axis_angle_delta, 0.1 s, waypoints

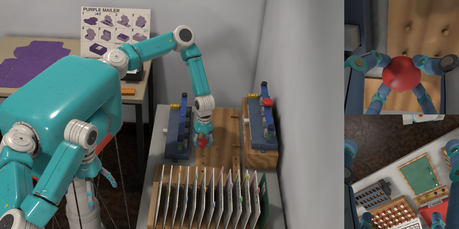R 283 -249 401, 0 1 -100, 79 62 0, 126, tips 0 -73 123, 72 0 123, 0 72 123, -72 0 123. L 368 431 80, 1 0 -100, 29 96 0, 40, tips 0 26 122, 27 0 122, 0 -27 123, -27 0 123. Base. Camera 896 -935 1388, -35 70 -62, 89 45 1

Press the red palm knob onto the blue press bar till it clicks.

right position: -0.1 0.1 0.1; rotation: -0.22 -0.30 0.93 0.5
left position: -5.4 3.6 4.1; rotation: 0.00 0.00 1.00 11.3; gripper: 2.6; thumb: 0.0 -2.6 -1.4; index: -3.6 0.0 -2.2; middle: 0.0 3.7 -2.4; ring: 3.7 0.0 -2.3
base: 0.1 0.0 0.0
